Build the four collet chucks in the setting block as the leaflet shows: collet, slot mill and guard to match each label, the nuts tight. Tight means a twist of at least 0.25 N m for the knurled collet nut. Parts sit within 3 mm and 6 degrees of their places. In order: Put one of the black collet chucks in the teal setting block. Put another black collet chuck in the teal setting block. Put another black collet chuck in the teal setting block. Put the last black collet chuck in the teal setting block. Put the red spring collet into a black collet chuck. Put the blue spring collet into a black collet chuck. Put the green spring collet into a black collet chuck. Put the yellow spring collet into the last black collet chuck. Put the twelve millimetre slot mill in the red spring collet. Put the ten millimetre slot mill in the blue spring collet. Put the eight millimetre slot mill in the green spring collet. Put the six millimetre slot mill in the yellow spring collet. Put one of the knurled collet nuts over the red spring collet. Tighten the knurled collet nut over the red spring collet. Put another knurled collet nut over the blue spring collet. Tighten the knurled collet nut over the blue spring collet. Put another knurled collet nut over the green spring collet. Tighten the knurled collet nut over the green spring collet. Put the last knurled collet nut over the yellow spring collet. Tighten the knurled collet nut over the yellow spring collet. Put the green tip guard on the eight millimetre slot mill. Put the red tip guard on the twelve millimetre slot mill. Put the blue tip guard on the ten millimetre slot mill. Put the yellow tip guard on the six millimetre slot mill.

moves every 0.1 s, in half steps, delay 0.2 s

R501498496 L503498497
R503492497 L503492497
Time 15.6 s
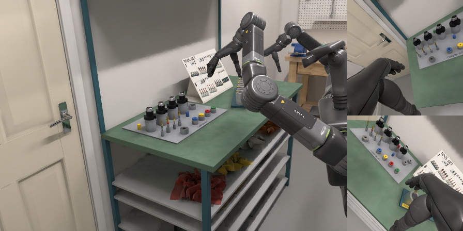C521 R616599654500600500406500534096t515488623i521606624m504606625r487607622l472604602e700597644 L548579568500600500594500466096t515512623i521394624m504394625r487393622l472396602e565579497

R504482495e504488498 L504482495e507486501
R505468497502500501500e508470497 L507468495502500501500e510474501
R507456495e514452496 L508454494e514464502
R505446494502500501500e515440492 L507446495e518458507
R503440497e512430489 L504442495e522454511
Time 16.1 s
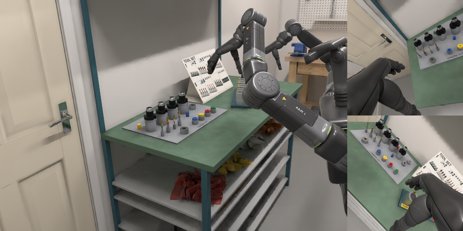C521 R616594654500600500406500534096t515488623i521606624m504606625r487607622l472604602e702592643 L549574568500600500594501466096t515512623i521394624m504394625r487393622l472396602e567574497

R500442497e509432489 L500444497e521456510
R498446499e509438492 L498448499e519458509
R500450497e511442494 L498452499e516460509
R500452497e510444495 L500452497e515460507
R500452497e510444495 L500454497e513458506
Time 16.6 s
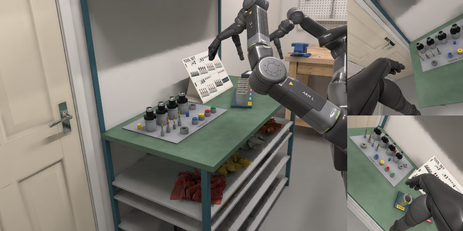C521 R617581654499600500406499534096t515488623i521606624m504606625r487607622l472604602e704577641 L550561568500600500594500466096t515512623i521394624m504394625r487393622l472396602e571565499

R498452499e507444495 L500452497e513458506
R498452499e507446495 L498454496e513460506
R498454499e505448497 L497456497e513460506
R500452497e505448497 L498454499e513460509
R500452497e505448497 L498454499e513458509
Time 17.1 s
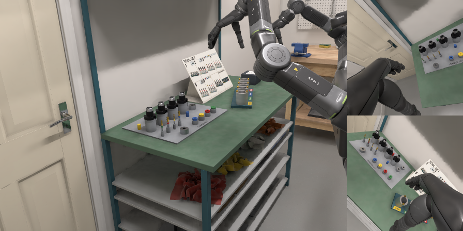C521 R616570654499600500406499534096t515488623i521606624m504606625r487607622l472604602e706562639 L549550568500600500594500466096t515512623i521394624m504394625r487393622l472396602e574555500

R497456497e504450498 L500458497e509462508
R497456497e501450498 L497456497e511462509
R497456497e501452498 L497456497e509462511
R498458499498500499500e502456501 L497460497e508464509
R498466499e502462504 L498470499e502468504
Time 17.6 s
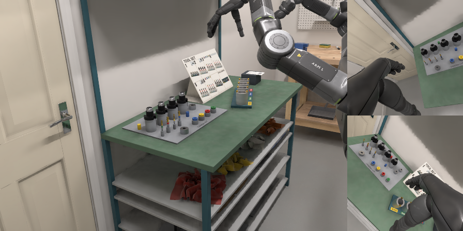C521 R616559654499600500406499534096t515488623i521606624m504606625r487607622l472604602e707549638 L549539568500600500594500466096t515512623i521394624m504394625r487393622l472396602e576545501

R498478499e502476504 L498482499e500480503
hold
R500498497
L501496496500500500500
hold
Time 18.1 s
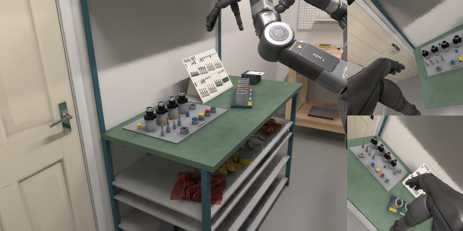C521 R616553654500600500406500534096t515488623i521606624m504606625r487607622l472604602e707541638 L548534568500600500594500466096t515512623i521394624m504394625r487393622l472396602e577539502

hold
hold
B504503501
B513509504
B526516507
B536523510
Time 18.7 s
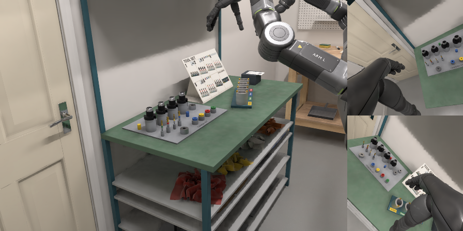C521 R615553654500600499406500534096t515488623i521606624m504606625r487607622l472604602e704541638 L548533568499600500594501466096t515512623i521394624m504394625r487393622l472396602e574539501

B545529512
B549533513
B551534514
B549532513
B544529512
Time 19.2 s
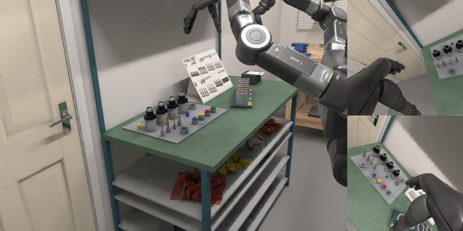C521 R582553645500600500405500530096t515488623i521606624m504606625r487607622l472604602e671540633 L519534556500600500595500470096t515512623i521394624m504394625r487393622l472396602e548539490

B536524510
B526517507
B513508504
hold
hold
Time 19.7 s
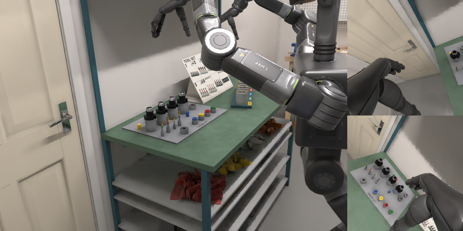C521 R556553637501600500404501527096t515488623i521606624m504606625r487607622l472604602e650541629 L496534546500600500596500473096t515512623i521394624m504394625r487393622l472396602e531539483

hold
hold
hold
hold
hold
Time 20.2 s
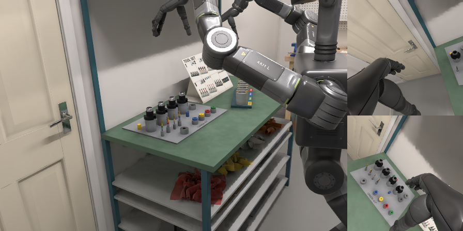C521 R557553637500600499404500527096t515488623i521606624m504606625r487607622l472604602e648541629 L497533546500600500596500473096t515512623i521394624m504394625r487393622l472396602e530539482

hold
L506496500
hold
hold
E492510
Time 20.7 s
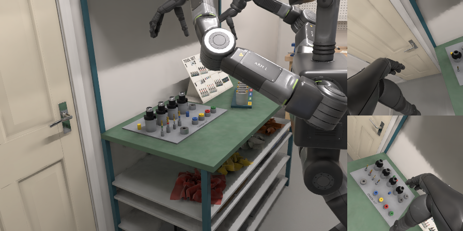C521 R556553637500600500404500527096t515488623i521606624m504606625r487607622l472604602e648541629 L496534546500600500596500473096t515512623i521394624m504394625r487393622l472396602e530539482

E473535
E450565
E433587
E432588
E448567
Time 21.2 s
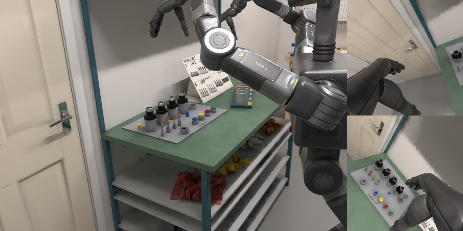C521 R556553637500600500404500527096t515488623i521606624m504606625r487607622l472604602e648541629 L496534546500600500596500473096t515512623i521394624m504394625r487393622l472396602e530539482

hold
hold
hold
hold
hold
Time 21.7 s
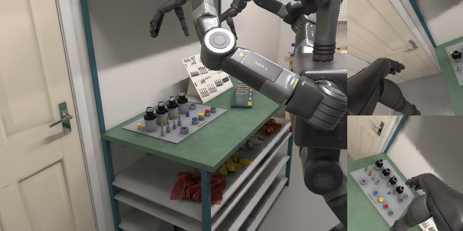C521 R556553637500600500404500527096t515488623i521606624m504606625r487607622l472604602e648541629 L496534546500600500596500473096t515512623i521394624m504394625r487393622l472396602e530539482

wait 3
Ri501500500r500489501l500498501
Ri502500500m501500500r500458494l502476507
Ri502500500m502500500r502437467l506446496
Rr503450448l507440468
Rl505463455
Rl501489465
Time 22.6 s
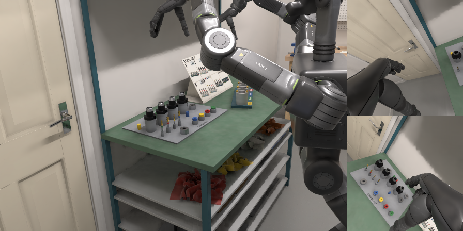C521 R556553637500600500404500527096t515488623i523605624m505606625r489549602l476561605e648541629 L496534546500600500596500473096t515512623i521394624m504394625r487393622l472396602e530539482

Rl500500486
Rr500501495l500501494
B499496500
Rr500500498 B496485499
Rr500500499 B492474498
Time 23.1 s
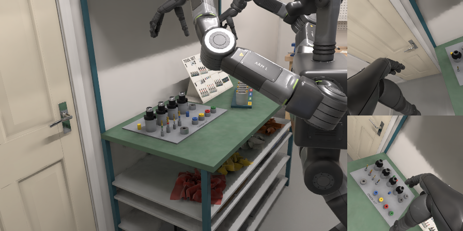C521 R556553637500600500404500527096t515488623i523606624m506606625r490539569l478538562e648541629 L496534546500600500596500473096t515512623i521394624m504394625r487393622l472396602e530539482

B490469498
B491472498
B495483499
hold
hold
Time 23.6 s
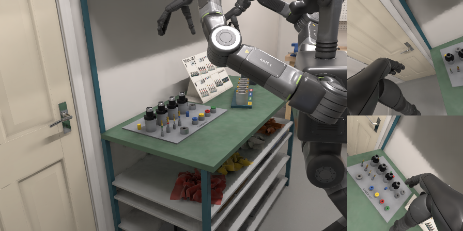C521 R564554649500600499404500527096t515488623i523606624m506606625r490540566l479539560e656541639 L504534558500600500596500473096t515512623i521394624m504394625r487393622l472396602e536539493

hold
hold
hold
hold
hold
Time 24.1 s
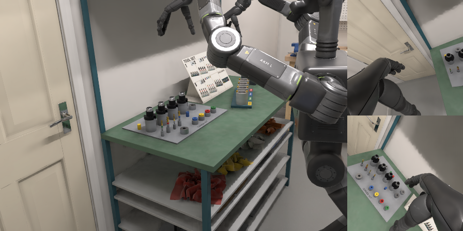C521 R563553646500600500404500527096t515488623i523606624m506606625r490540566l479539560e656540640 L502534555500600501596500473096t515512623i521394624m504394625r487393622l472396602e536539494

hold
hold
hold
hold
hold
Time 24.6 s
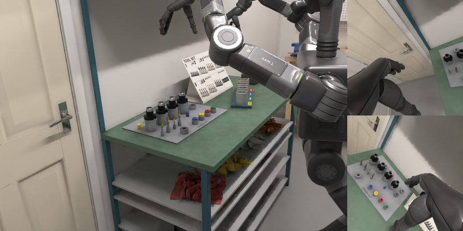C521 R564553648500600500404500527096t515488623i523606624m506606625r490540566l479539560e656540640 L503534558500600500596500473096t515512623i521394624m504394625r487393622l472396602e537539494

R501500503501498503500
R496498503504496506500
R491498500507494508500e505510503
R488498501510492511500e508510502
R485498504513488515500e509516504
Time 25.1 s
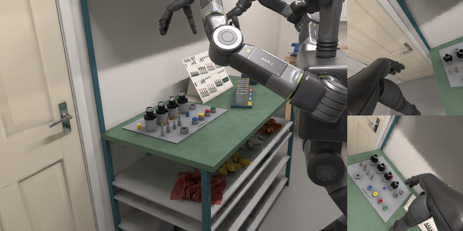C521 R564553650498600501403498526096t515488623i523606624m506606625r490540566l479539560e657542640 L504534558500600500596500473096t515512623i521394624m504394625r487393622l472396602e537539494

R481496507516486518500e507524508
R476496509519484520500e507526508
R472496507522482524500e506530510
R468492503525478527500e508534511
R465486499530476530500e507540512
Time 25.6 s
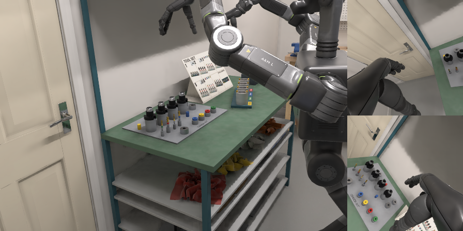C521 R559553652485598511403483515096t515488623i523606624m506606625r490540566l479539560e659546641 L503534558500600500596500473096t515512623i521394624m504394625r487393622l472396602e537539494

R461482493535474534500e506542512
R459476488538474536500e503544512
R458470482543472540500e498546513
R457462478548472543500e496548514
R457456473554474545500e494548513
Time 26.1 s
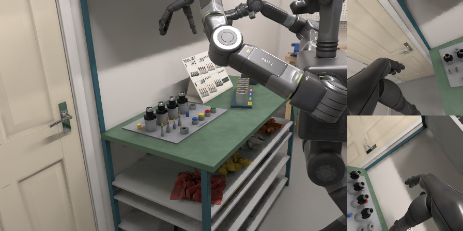C521 R547549652452582532412455483096t515488623i523606624m506606625r490540566l479539560e660556644 L503534558500600500596500473096t515512623i521394624m504394625r487393622l472396602e537539494

R460446468561476549500e488544512
R465438466569480550500
R474430466579484553500
R483432470586492552500e490524506
R492438474590498549500e496518505
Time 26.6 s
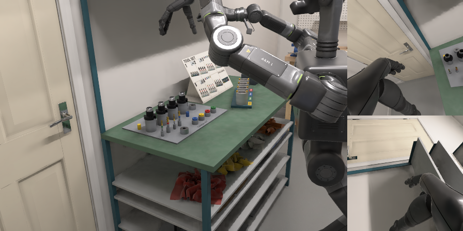C521 R537536647421539548438445444096t515488623i523606624m506606625r490540566l479539560e658565647 L503534558500600500596500473096t515512623i521394624m504394625r487393622l472396602e537539494

R500450476591502545500e501512503
R507464477592506539500e504506500
R510478474592506535500e507502499
R511494468595506529500
R511512463596506526500
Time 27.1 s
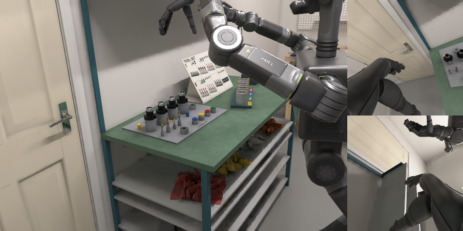C521 R536519640421459545456488411096t515488623i523606624m506606625r490540566l479539560e657569648 L503534558500600500596500473096t515512623i521394624m504394625r487393622l472396602e537539494

R511534454597502524500e507504499
R510552451595498518500e507508499
R510572450598494513500e507506499
R510592451598490509500e510502498
R512610455598486504500e507504499
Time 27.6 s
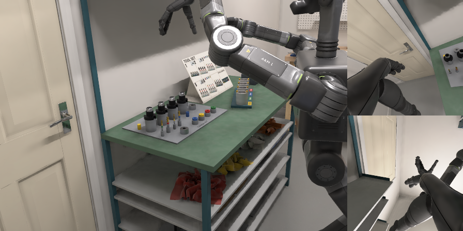C521 R539525628434425495451548428096t515488623i523606624m506606625r490540566l479539560e659570647 L503534558500600500596500473096t515512623i521394624m504394625r487393622l472396602e537539494

R516622461593482500500e504508500
R519628469590478496500e499510502
R519630474587472494500e491510505
R518626480584470495500e481510508
R513618486582468495500e473512510
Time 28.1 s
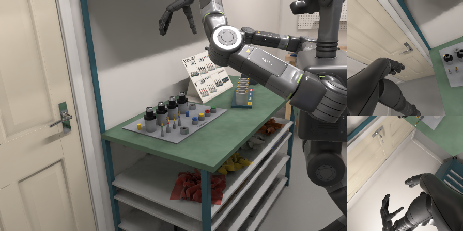C521 R544557617442455432456587479096t515488623i523606624m506606625r490540566l479539560e659572647 L503534558500600500596500473096t515512623i521394624m504394625r487393622l472396602e537539494

R509604491580466495500e464512510
R501588494575466496500
R492570498574466497500
R483552503573468499500e439500511 Le503496504
R476532509574470502500e436490510
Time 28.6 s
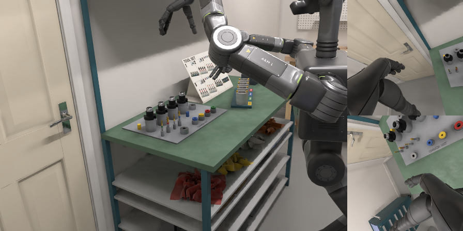C521 R547584614463508407458588524096t515488623i523606624m506606625r490540566l479539560e653574649 L503534558500600500596500473096t515512623i521394624m504394625r487393622l472396602e537539494

R471518515576470503500e435476507 Le502498501
R468508520575474500500e434472504
R470496526569480499500e445470500
R474488532564484499500e450472498
R478484536561488498500e460470496
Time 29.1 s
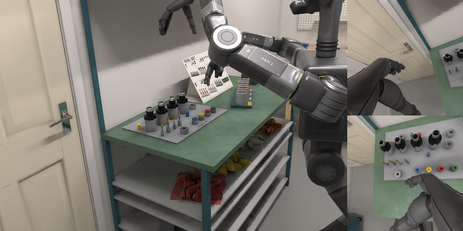C521 R541595619487567427446557562096t515488623i523606624m506606625r490540566l479539560e635570651 L503534558500600500596500473096t515512623i521394624m504394625r487393622l472396602e537539494

R484480539557492496500e461470495
R488474541554494494500e469470494
R491472538547496494500e472472493
R493472534543500494500e477474493
R495472529536502495500e483476494
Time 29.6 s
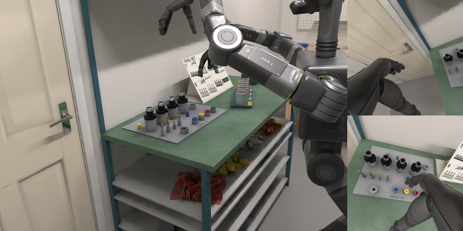C521 R536592631495594467441524577096t515488623i523606624m506606625r490540566l479539560e626562650 L503534558500600500596500473096t515512623i521394624m504394625r487393622l472396602e537539494

R499474526531502495500
R501476522526500497500
R501480516521502497500
R500484509514502498500
R500490504509500500500
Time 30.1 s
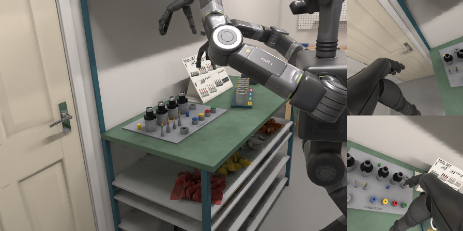C521 R536586639499600494442504581096t515488623i523606624m506606625r490540566l479539560e622558648 L503534558500600500596500473096t515512623i521394624m504394625r487393622l472396602e537539494

R502494501504500500500
hold
hold
hold
hold
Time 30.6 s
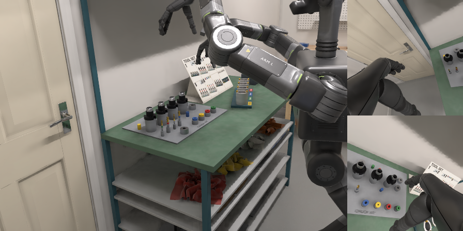C521 R535584641500600500442500582096t515488623i523606624m506606625r490540566l479539560e621557648 L503534558500600500596500473096t515512623i521394624m504394625r487393622l472396602e537539494

hold
R503496495
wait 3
R494506508500502500500t500504501i500493501m500496500 L502504477e489500477
R483520521500506500500t500509501i500487501m500491500 L502510454500498500500e477502445
R469538538500512500500t500511501i500486501m500488500 L500518420500496500500e467500411
R457550548500518500500t500513500i501488500m500488500 L500526401500494500500e466504393
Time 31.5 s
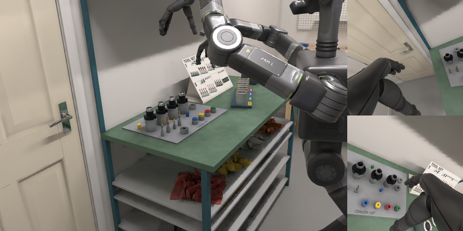C521 R534586643500600500444500583093t515492624i523598625m506602625r490540566l479539560e620557648 L503535554500600500596500473096t515512623i521394624m504394625r487393622l472396602e534539489

R450558558500524500500t500512500i501489500m500488500 L501532385500494500500e470508380
R449562562502528501500t500512500i500496500m500488500 L502532384501492498500e482508374
R447564566502530501500t500506500i500496500m500495500 L503532382501492498500e498498369
R449564566502532501500t500505500m500495500 L503530382500490500500e512494366
R449564566502530501500t500509499i500494499m500496499r500500499l500500499 L503530382498490499500e527492369
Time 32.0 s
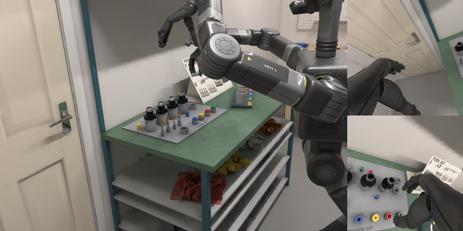C521 R523599656501600500459501591060t515509624i524584626m506584625r490540566l479539560e613559647 L503542531499600500598501479096t515512623i521394624m504394625r487393622l472396602e529541465

R449564566502530501500t500501500i500499500m501498500r500501500l501500500 L504530380499490497500e537492369
R448564564501528503500t500499500r500501500 L502532379499490497500e548494375
R449560560501524503500r500500501 L501532381501488498500e550506384
R460554547502516501500 L501534381500488500500e544526397
R473544534502510501500 L502532384500490500500e539542408
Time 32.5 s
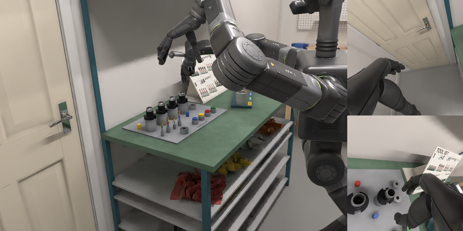C521 R510616673501600499484501599053t515513624i524581626m507581625r490541566l479539560e595564641 L503551502500600500599500487096t515512623i521394624m504394625r487393622l472396602e536539432

R485530517 L503532382500490500500e541550413
R495518506r500500499 L503530391500490500500e542548425
L503518428e531528453
L503506470
L501498498498498499500
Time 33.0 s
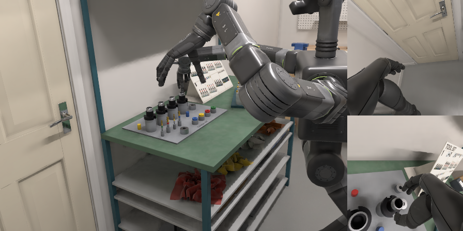C521 R504625679501600499490501599054t515512624i524581626m507581625r490540566l479539560e584570635 L503559474499600501600501496096t515512623i521394624m504394625r487393622l472396602e547549408

hold
hold
hold
hold
R504494500 L506496496
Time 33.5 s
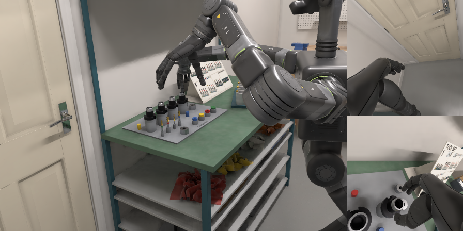C521 R504626679500600499490501599054t515512624i524581626m507581625r490540566l479539560e584571635 L503559473500600500600500497096t515512623i521394624m504394625r487393622l472396602e549550406

L506496496
hold
hold
hold
R501508498
R502518496
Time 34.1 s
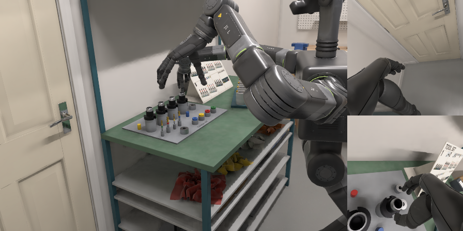C521 R505625679500600500490500599054t515512624i524581626m507581625r490540566l479539560e584570635 L504559472500600500600500497096t515512623i521394624m504394625r487393622l472396602e549550406

R502530496502500501500
R502534496
R503538499
R503538499
R503530499
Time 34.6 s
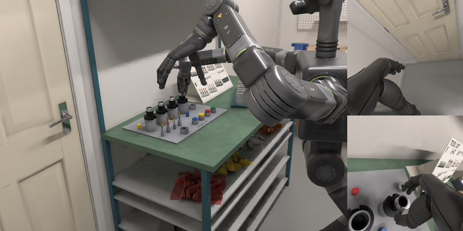C521 R504631679500600500490500599054t515512624i524581626m507581625r490540566l479539560e584573635 L504559472500600500600500497096t515512623i521394624m504394625r487393622l472396602e549550406

R501516498
R501506498
hold
hold
hold
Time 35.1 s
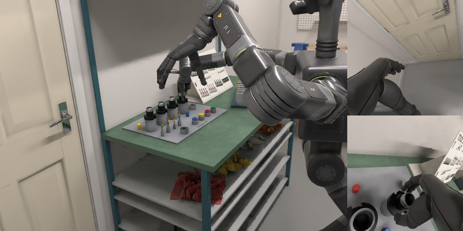C521 R504637679500600500490500599054t515512624i524581626m507581625r490540566l479539560e584576634 L504559472500600500600500497096t515512623i521394624m504394625r487393622l472396602e549550406

hold
hold
R502498501
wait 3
Rt500505500i500495500m500495500
hold
Rt500505500i500495500m500495500
Rt500504500i500494500m500495500
Rt500504500i500494500m500495500
Ri500494500m500495500
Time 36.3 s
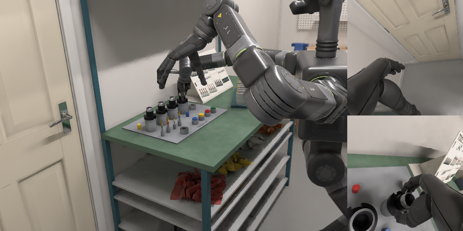C521 R504637679500600500490500599045t515517624i524577626m507577625r490540566l479539560e584576634 L504559472500600500600500497096t515512623i521394624m504394625r487393622l472396602e549550406

Rt500504500i500494500m500495500
Rt500504500i500499500m499500500
Rt500504500
Rt500506499i499494499m500495499
Rt501520494i498485496m500487496r500500498l500500498
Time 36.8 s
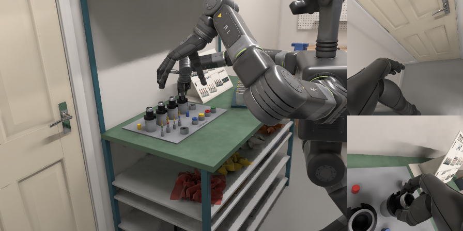C521 R504637679500600500490500599034t515522624i524570626m506572626r490540566l479539560e584576634 L504559472500600500600500497096t515512623i521394624m504394625r487393622l472396602e549550406

Rt503534487i497478493m499481492r500500497l500500497
Rt504538484i497477492m499480491
Ri497477492m500480492r500500497l501500497
Rr500500497
Rl500500498
Rr500500497l500500498
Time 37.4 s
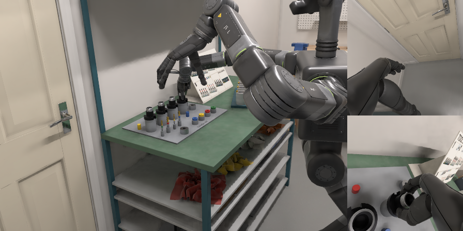C521 R504637679500600500490500599029t515525624i524568625m506569625r491540562l479539556e584576634 L504559472500600500600500497096t515512623i521394624m504394625r487393622l472396602e549550406

hold
R501496498t504537484r500501497l500501498
R501492498
R501484498
R501476498r499501499l500501499
R501462498
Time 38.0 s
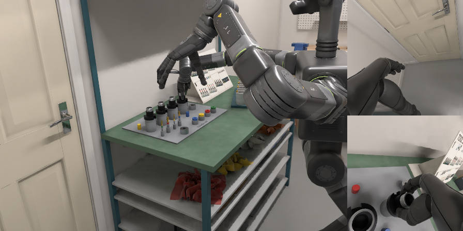C521 R504637679500600500490500599029t515525624i525568625m507569625r491541558l479540553e583576634 L504559472500600500600500497096t515512623i521394624m504394625r487393622l472396602e549550406

R503446499
R504434497t505538484r500501499l500501499
R504422495
R502424496
R502430496
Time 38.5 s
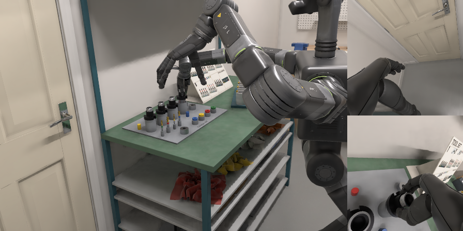C521 R504630679500600500490500599029t515525624i525568625m507569625r490542557l478541551e585573635 L504559473500600500600500497096t515512623i521394624m504394625r487393622l472396602e549550406

R502448496
R500462496
R502476496
hold
R504488497
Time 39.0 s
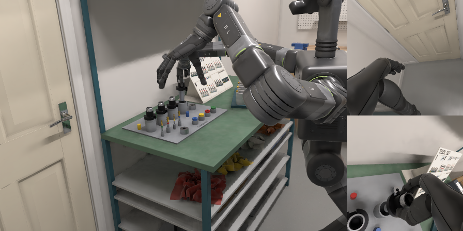C521 R504618679500600500490500599029t516525624i525568625m507569625r490542556l478542551e585567635 L504559472500600500600500497096t515512623i521394624m504394625r487393622l472396602e549550406

hold
hold
hold
hold
R503488493
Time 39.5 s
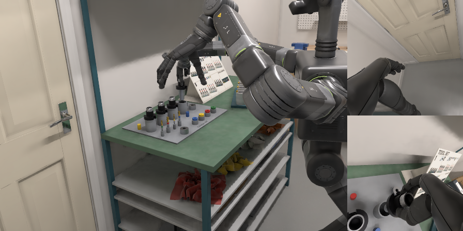C521 R504617679500600500490500599029t516525624i525568625m507569625r490542556l478542551e585567635 L504559473500600500600500497096t515512623i521394624m504394625r487393622l472396602e549550406

hold
R503488495
hold
hold
hold
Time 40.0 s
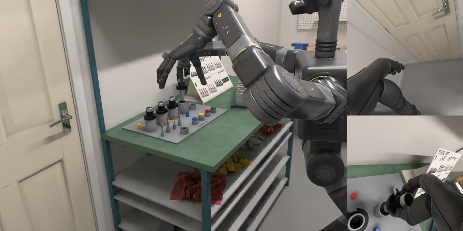C521 R504617679500600500490500599029t516525624i525568625m507569625r490542556l478542551e585567635 L504559472500600500600500497096t515512623i521394624m504394625r487393622l472396602e549550406

R517488501
R533486509500498500500
R554484521500496500500
R570482529500494500500
R587480536500492500500
